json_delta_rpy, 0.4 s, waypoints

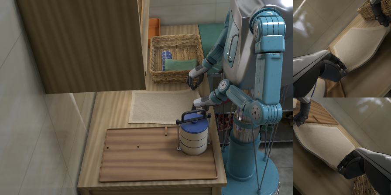R 267 -107 40, 5 1 -100, 99 10 6, 0, tips 15 47 122, 21 57 126, 3 56 124. L 266 116 35, 11 -1 -99, -99 9 -11, 0, tips 18 -45 122, 22 -57 125, 4 -52 123. Base. Camera 410 1417 1221, 6 -78 -63, -100 -2 -7

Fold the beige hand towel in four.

{"right": {"position": {"x": -2.3, "y": 0.1, "z": 42.7}, "rotation": {"roll": -0.6, "pitch": 5.9, "yaw": -0.1}, "thumb": {"thumb_x": 5.0, "thumb_y": 28.1, "thumb_z": -16.3}, "index": {"index_x": -1.3, "index_y": -24.9, "index_z": -12.3}, "middle": {"middle_x": 1.9, "middle_y": -9.6, "middle_z": -4.3}}, "left": {"position": {"x": -1.7, "y": -0.6, "z": 47.4}, "rotation": {"roll": 0.9, "pitch": 8.8, "yaw": -0.6}, "thumb": {"thumb_x": 2.1, "thumb_y": -30.3, "thumb_z": -17.2}, "index": {"index_x": -2.8, "index_y": 25.2, "index_z": -12.3}, "middle": {"middle_x": 0.9, "middle_y": 7.4, "middle_z": -3.8}}}
